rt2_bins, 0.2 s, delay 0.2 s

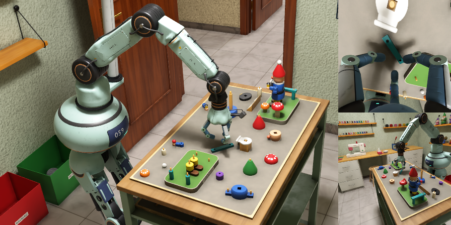R 545 63 59, 0 -1 -100, -16 -99 1, 41, tips 0 -30 137, 24 14 132, -24 14 132. Base. Camera 1229 -1314 1126, -47 71 -52, 86 51 -9

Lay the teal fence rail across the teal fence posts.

0 128 128 124 128 128 128 182 128 129 127 128 128 128 129 128 128 128 128 128
